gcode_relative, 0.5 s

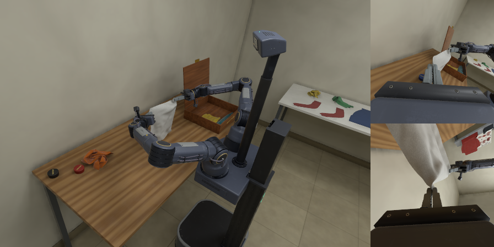R 526 -72 302, 39 91 -13, -87 41 28, 3. L 524 178 295, 41 -90 -13, -86 -43 28, 2. Base. Camera -258 1032 1006, 44 -71 -55, -81 -58 11

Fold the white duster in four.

T1 G91 G1 X-0.2 Y-0.3 Z0.2 A0.0 B0.0 C0.0 S0.0
T2 G91 G1 X0.0 Y0.0 Z0.0 A0.0 B0.0 C0.0 S0.0
